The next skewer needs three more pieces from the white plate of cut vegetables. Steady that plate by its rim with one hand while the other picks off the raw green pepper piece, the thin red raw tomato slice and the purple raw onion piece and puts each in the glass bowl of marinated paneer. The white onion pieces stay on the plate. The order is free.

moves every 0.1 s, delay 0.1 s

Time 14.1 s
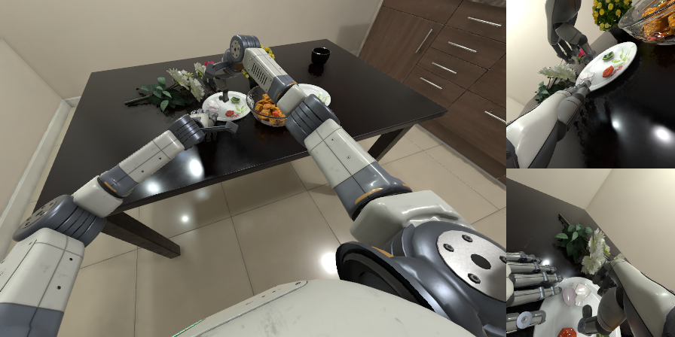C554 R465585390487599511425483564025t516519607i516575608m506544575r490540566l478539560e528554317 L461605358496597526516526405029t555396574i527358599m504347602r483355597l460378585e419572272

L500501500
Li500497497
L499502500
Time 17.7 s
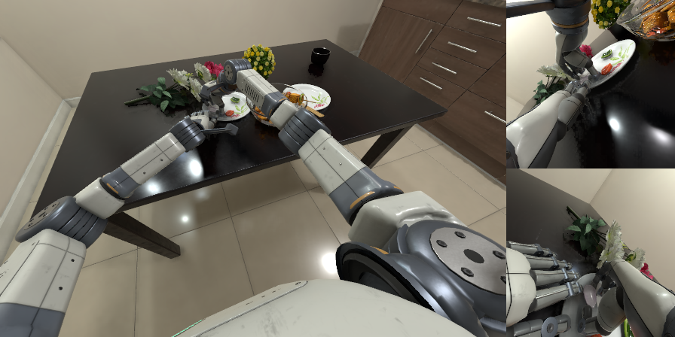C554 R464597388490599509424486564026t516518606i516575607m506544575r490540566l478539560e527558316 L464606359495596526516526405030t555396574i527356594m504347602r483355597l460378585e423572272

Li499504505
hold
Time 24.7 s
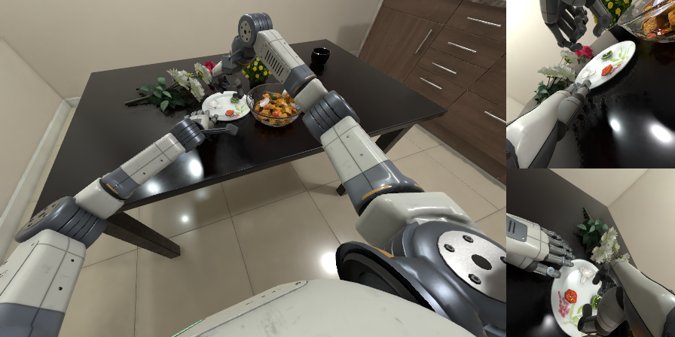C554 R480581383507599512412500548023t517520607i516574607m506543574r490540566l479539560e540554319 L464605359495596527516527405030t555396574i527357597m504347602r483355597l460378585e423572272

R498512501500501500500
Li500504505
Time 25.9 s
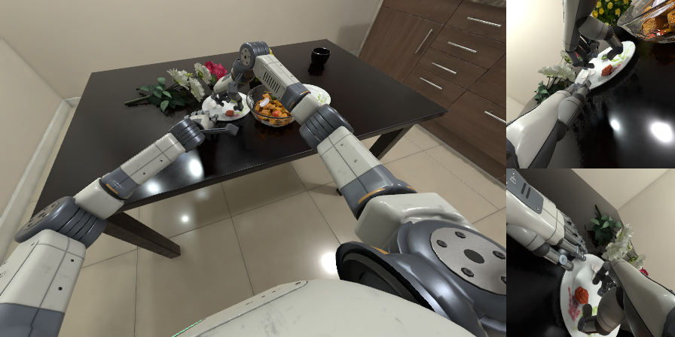C554 R481593384507598517408500538023t517520607i516574607m506543574r490540566l479539560e541560318 L464605358496596527516527405030t555396574i527357597m504347602r483355597l460378585e423572272

R500508501
R497505501
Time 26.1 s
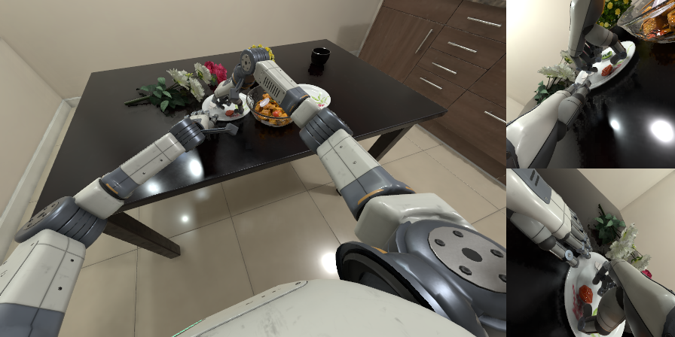C554 R481596384507598518407500537023t517520607i516574607m506543574r490540566l479539560e541561318 L464605359496596527516527405030t555396574i527357597m504347602r483355597l460378585e423572272

R495504502 Li500503503
R494503503t500501500
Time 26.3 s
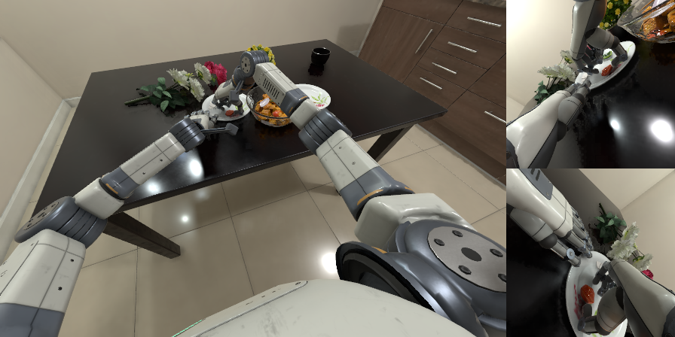C554 R480596385507598518407500537023t517520607i516574607m506543574r490540566l479539560e540560318 L464605359496596527516527405030t555396574i527357597m504347602r483355597l460378585e423572272

R493504503
R494504502 L500502500
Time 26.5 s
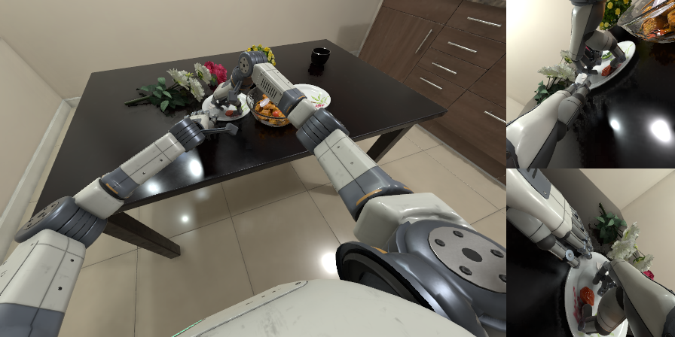C554 R479597385507598518407500537023t516520607i516574607m506543574r490540566l479539560e537560318 L464605359495596526516527405030t555396574i527357597m504347602r483355597l460378585e423572272

R495504503
R496503502i500500501
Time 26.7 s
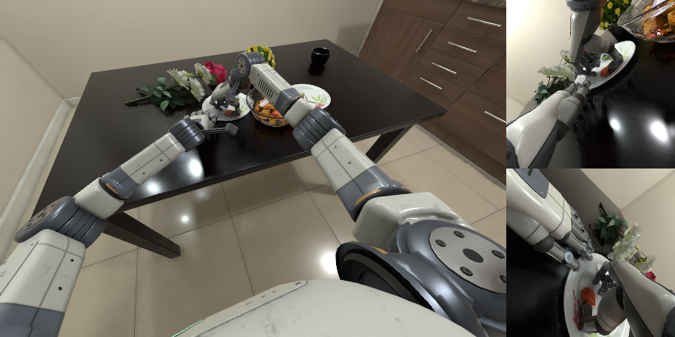C554 R478598386507598518407500537022t516521606i517573607m506543574r490540566l479539560e536559317 L464605358495596526516527405030t555396574i527357597m504347602r483355597l460378585e423572272

hold
Li499503504
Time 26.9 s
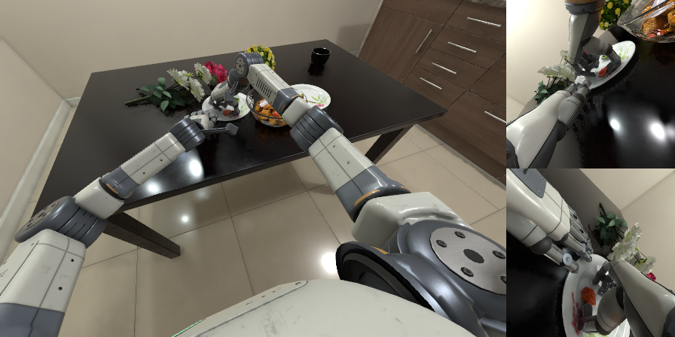C554 R477598386507598518407500537021t516521606i517572607m506543574r490540566l479539560e535559318 L464605359495596526516527405030t555396574i527357597m504347602r483355597l460378585e423572272

hold
Rt501505500i500496501
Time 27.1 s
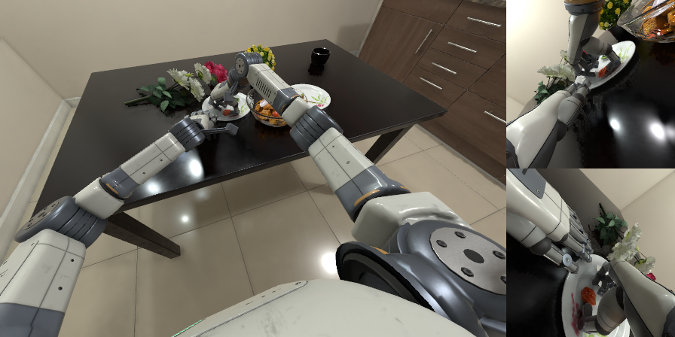C554 R477598386507598518407499537021t516521606i517572607m506543574r490540566l479539560e535559318 L464605359495596526516527405030t555396574i527357597m504347602r483355597l460378585e423572272

Li499503503
Ri501495501 Li500502502
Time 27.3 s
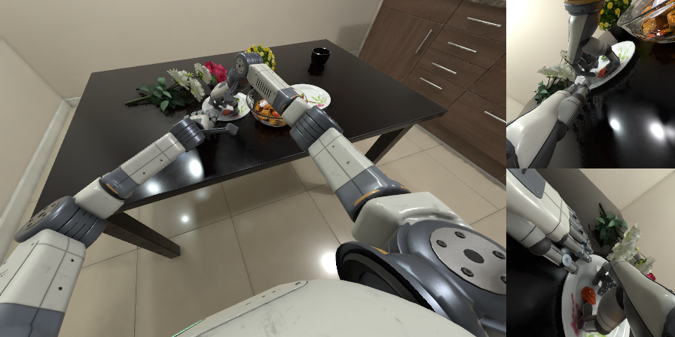C554 R477598386507598518407499537016t517525606i517569607m506543574r490540566l479539560e535559317 L464605359495596527516527405030t555396574i527357597m504347602r483355597l460378585e423572272

Rt500502500i500495500
Rt500502500i500495500 Li500503503
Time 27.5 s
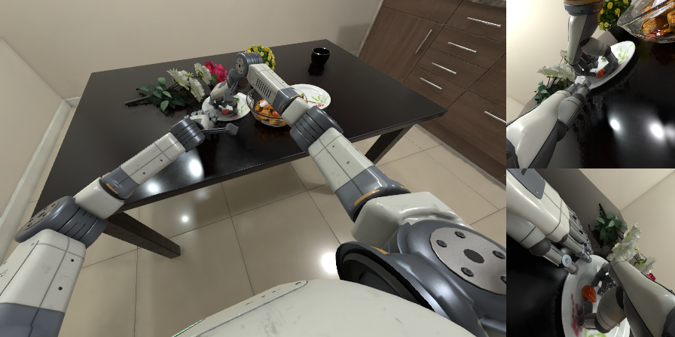C554 R477598386506598518407499537014t517526606i517567607m506543574r490540566l479539560e535559317 L464605359495596526516527405030t555396574i527356597m504347602r483355597l460378585e423572272

Rt500502500i500495500
Rt500499500i500499500
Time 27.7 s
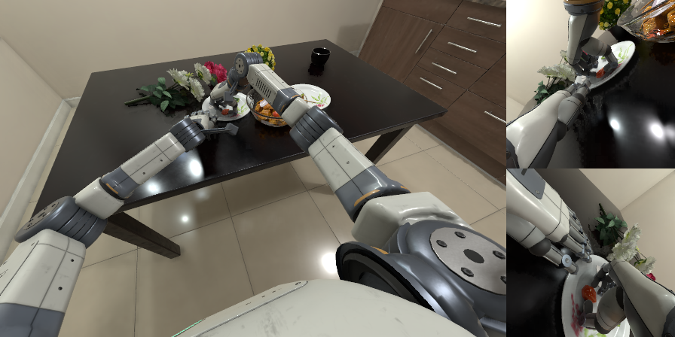C554 R477598386507598518407499537012t517526607i517565607m506543574r490540566l479539560e535559317 L464605359495596526516527405030t555396574i527357597m504347602r483355597l460378585e423572272

Rt500502499i500498499m500500497r500500497l500500498
hold
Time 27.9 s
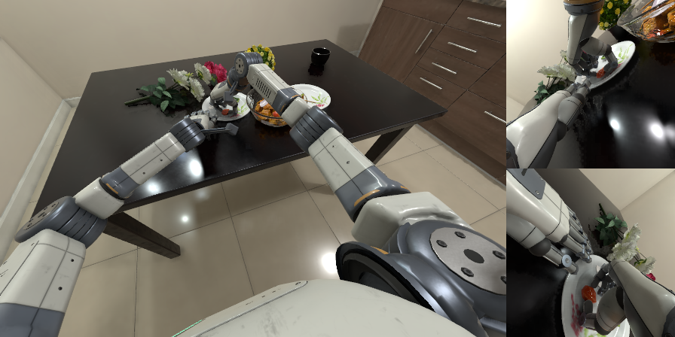C554 R477598386507598518407499537013t517526606i518565607m506543573r490540565l479539559e535559317 L464605359495596526516527405030t555396574i527357597m504347602r483355597l460378585e423572272

Rt501504499i501496499m500500497r500500497l501500497
Rm500500497r500500497
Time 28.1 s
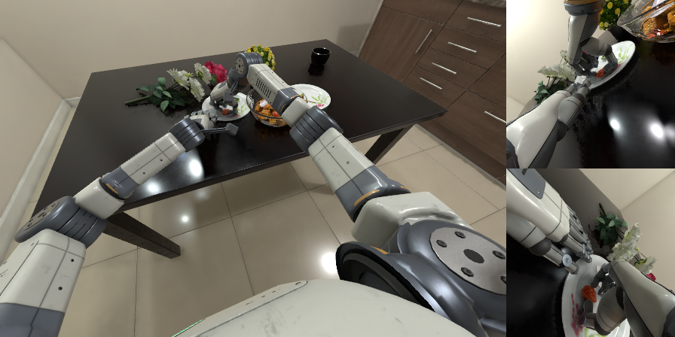C554 R477598386507598518407499537012t517527606i518565607m506543571r490540563l479539557e535559317 L464605359495596526516527405030t555396574i527357597m504347602r483355597l460378585e423572272

Rm500500497r500500497l501501498
Rm500500497r500500497l500500498
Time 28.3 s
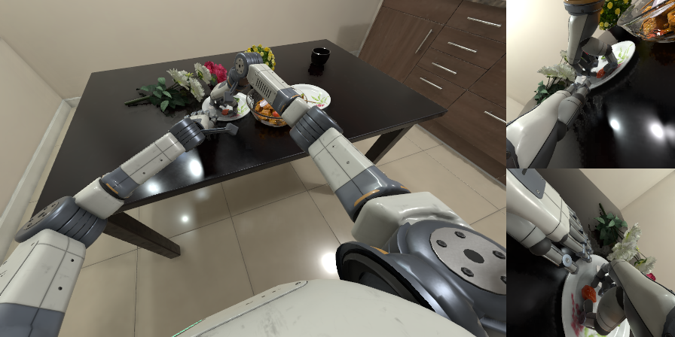C554 R477598386507598518407499537011t518528606i518565607m506543569r490540561l479539556e535559317 L464605359495596526516527405030t555396574i527357597m504347602r483355597l460378585e423572272

Li499503503
R501500500m500500497r500501498l500500498
R501495500
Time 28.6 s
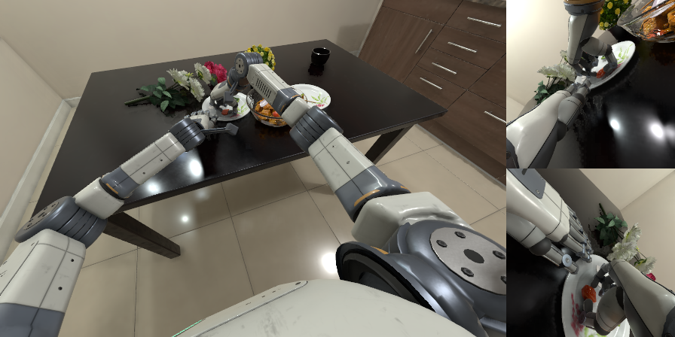C554 R477598386507598518407499537011t518528606i518565607m506543567r491540560l479539554e535559317 L464605359495596526516527405030t555396574i527357597m504347602r483355597l460378585e423572272

R501485500 Li499503504
R500474500500501500500t499502499m500501499r499501499l500501499 Li499504505
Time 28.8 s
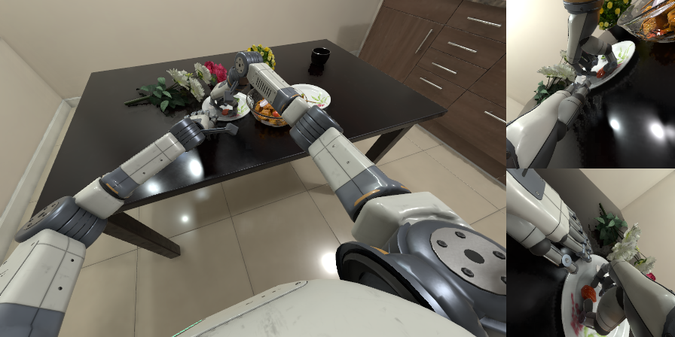C554 R477596386507598518407500537011t518528606i518565608m506543566r491541559l479540553e535558318 L464605359495596526516527405030t555396574i527357596m504347602r483355597l460378585e423572272

R503465499 Li499503504
R508460497499501500500
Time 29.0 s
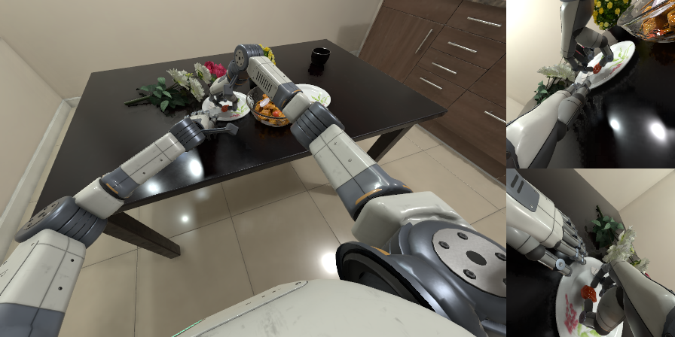C554 R477590386507598518407500538011t518528606i518565608m506544565r490541558l479540553e536554318 L464605358495596526516527405030t555396574i526357597m504347602r483355597l460378585e423572272

R517464494e519486503
R525472490499501500500 Li500503503m501500499
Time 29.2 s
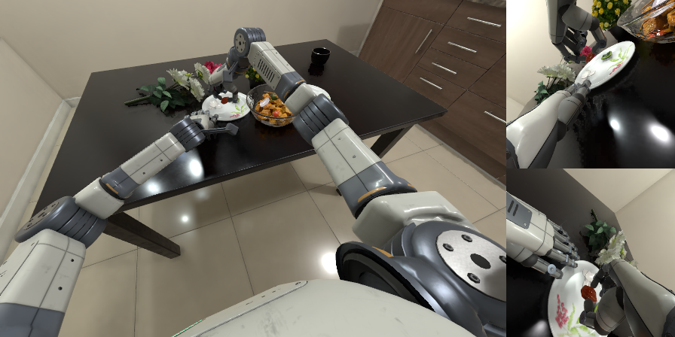C554 R480580385507598517408500539011t517528606i518565608m506544565r490542558l478541553e539551319 L464605358496596527516527405030t555396574i526357597m504347602r483355597l460378585e423572272

R534483487499501500500t500503499i500494498r500501499l500501499
R539492485499501500500
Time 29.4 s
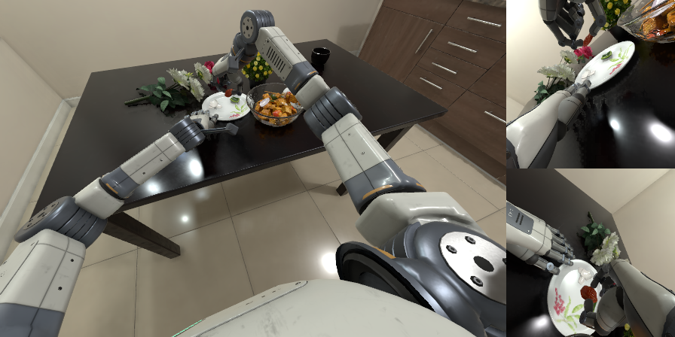C554 R483576382507598517408500540011t517528606i518565608m506544565r490542558l478541553e544553318 L461606358496596527516527405030t555396574i526357597m504347602r483355597l460378585e420573272

R544500484499502500500
R546507483 Lm500501501
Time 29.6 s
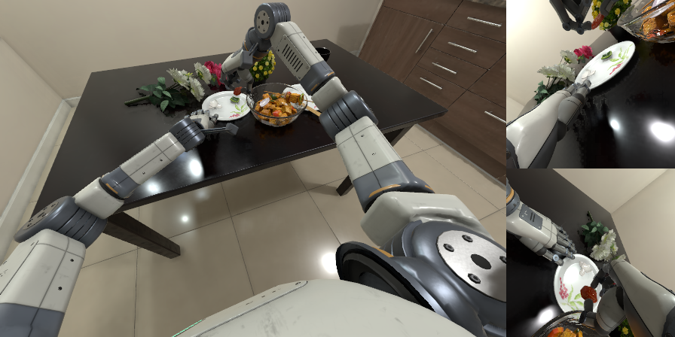C554 R492575379507598517409500541011t517528606i517564608m506544565r490542557l478542552e553556317 L461606358496596526516527405030t555396574i527357597m504347601r483355597l460378585e420573272

R545515483499501500500 Lm500500501
R540520485498501500500
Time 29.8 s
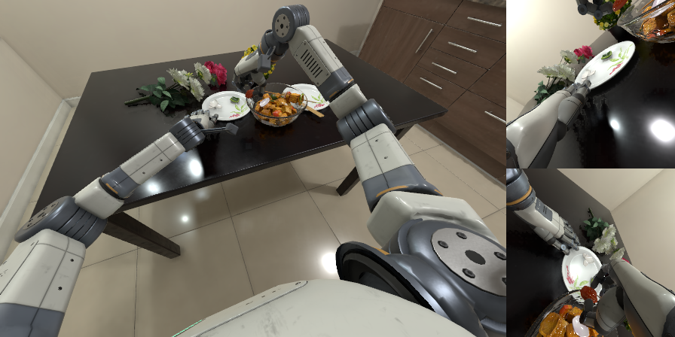C554 R502576375507598517409500542010t517528606i518564608m506544565r490542557l478542552e563559313 L461606358496596526516527405030t555396574i527357597m504347602r483355597l460378585e420573272

R528520490
R517517494
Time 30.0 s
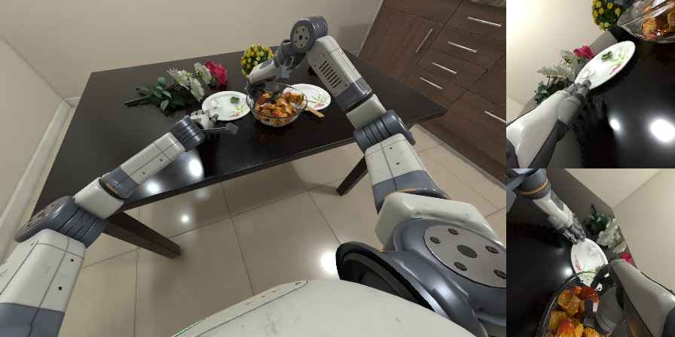C554 R510581372507598516410500543010t517528606i518564608m506544565r490542557l478542552e569562310 L461606358496596526516527405030t555396574i527357597m504347602r483355597l460378585e419573272

R508510497t500501499i500497498r500500501l501499501
Ri500497499m500500501r500499502l501499502
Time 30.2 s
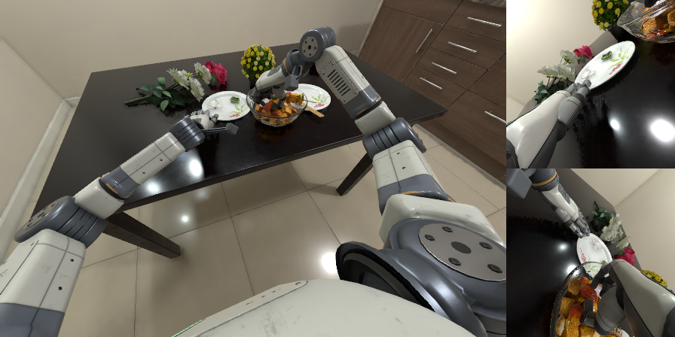C554 R513584371507599515410500543010t517528606i518564608m506544565r490542557l478542552e572563309 L461606358496596526516527405030t555396574i527357597m504347602r483355597l460378585e420573272

R500501500m500500502
Rm500500502r500500502 Lm501500499
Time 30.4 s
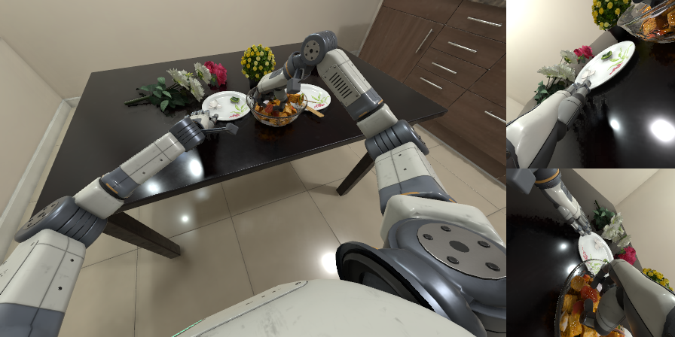C554 R513584371507599515410500543010t517528606i518564608m506544565r490542559l479541553e572563309 L461606358496596526516527405030t555396574i527357597m504347602r483355597l460378585e420573272

Rt500501500i500498499r500500501
Rt500501500i500499500m500500499r500500499
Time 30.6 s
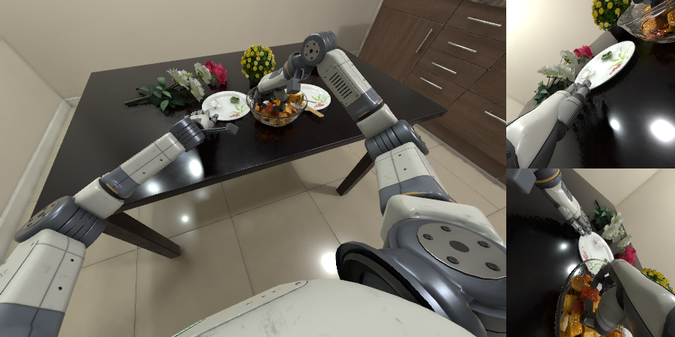C554 R513584371507599515410500543010t517528606i518564608m506544567r490542560l479541554e572563309 L461606358496596526516527405030t555396574i527357597m504347602r483355597l460378585e420573272

R500499500t500499500i500501500r500500499
R500497500t500496500i500503500 Lm501499500
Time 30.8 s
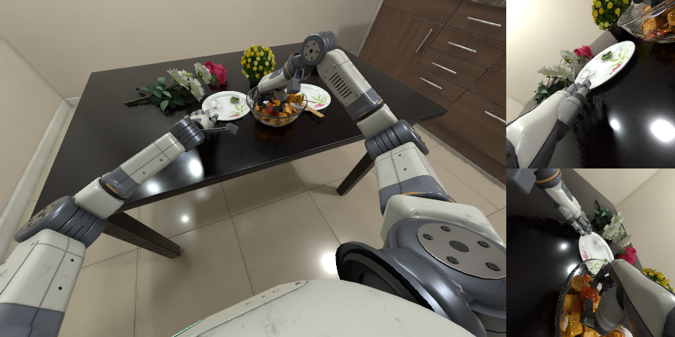C554 R513584371508599515410500543010t517529607i517564609m506544566r490542559l479541554e572563309 L461606358496596526516527405030t555396574i527357597m504347601r483355597l460378585e420573272

R499495501500501500500t499494500i499505499
R494492506500506501500t498490501i498512499m500499504r500500502l500500502 Lm501501501
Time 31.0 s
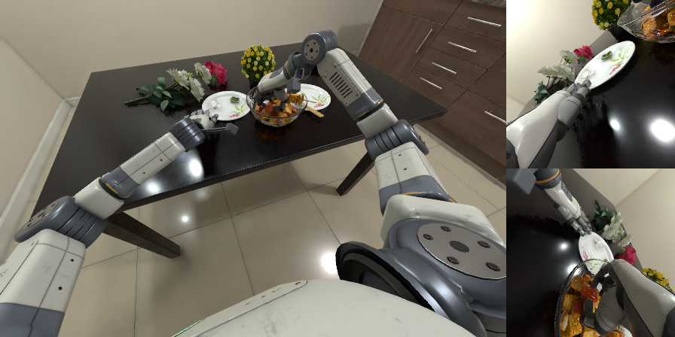C554 R513584371508599515410500543014t517526607i517566608m506544566r490542559l479541554e571562309 L461606358496596526516527405030t555396574i527357597m504346601r483355597l460378585e420573272

R489488511499511503500t499493500i499509499m500500506l500498503 Lm501501501
R486487515499514505500m500500506
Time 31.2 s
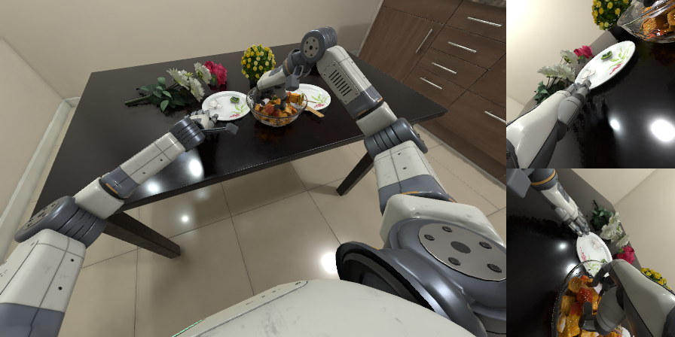C554 R511581372507599515412499548023t516520607i516573608m506544568r490542560l479540555e569561310 L461606358496596526516527405030t555396574i527357597m504347602r483355597l460378585e420573272

R484488516499516505500i500501500m500500504r500500502l501499503
R482491517499518505500m500500503l500500503
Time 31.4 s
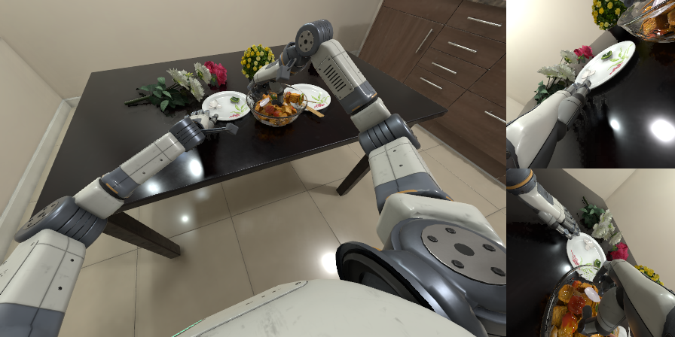C554 R508579375505599513418497558027t516518607i516576607m506544572r490541561l478539557e565560312 L461606358496596526516527405030t555396574i527357597m504347602r483355597l460378585e420573272

R482493517499518505500r500500502l500500502
R484495517500517505500r500500502
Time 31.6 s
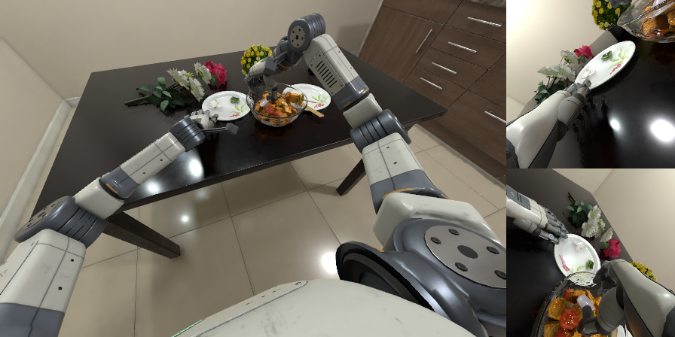C554 R504577379503599511427494568027t516518607i516576607m506544574r490541563l479539559e560559314 L461606358496596527516527405030t555396574i527357597m504347602r483355597l460378585e420573272

R484497517500517505500r500500502
R483498517499518506500l501500501
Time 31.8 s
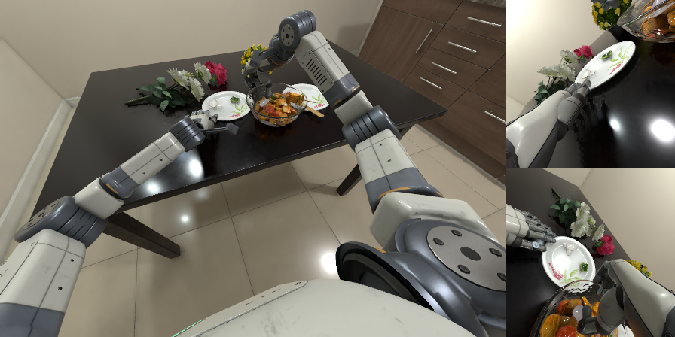C554 R501576383501599511437492577027t516518607i516576607m506544574r490541564l478539559e556559315 L461606358496596527516527405030t555396574i527357597m504347602r483355597l460378585e420573272

R483499516499518506500r500499501
R484499516499518505500r500499501
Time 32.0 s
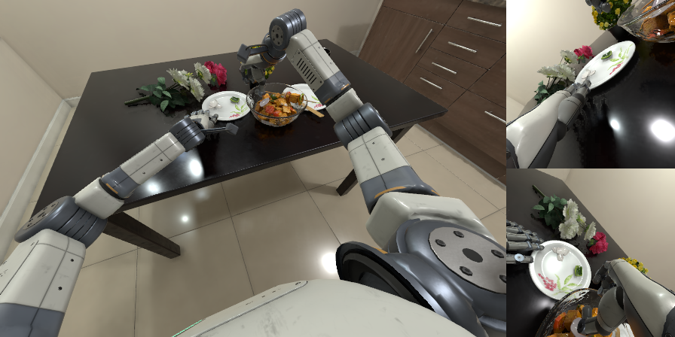C554 R497575386497600509448491585027t516518607i516576607m506544574r490541565l479539559e551558317 L461606358496596526516527405030t555396574i527357597m504347602r483355597l460378585e420573272

R484500516499517505500
R484501516500517505500
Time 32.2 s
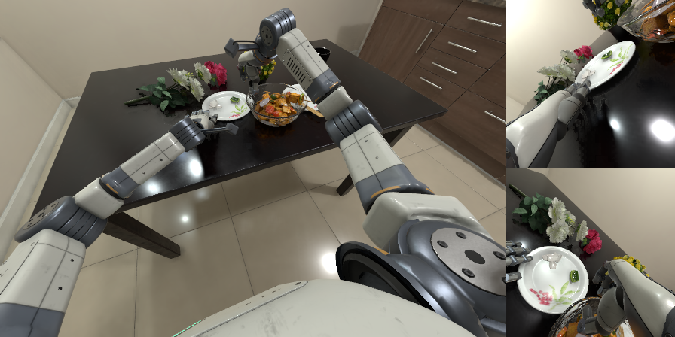C554 R493575390495599509460490591027t516518607i516576607m506544574r490541565l479539560e546556317 L461606358496596526516527405030t555396574i527357597m504347602r483355597l460378585e420573272

R484503516500518505500
R484505517499518505500
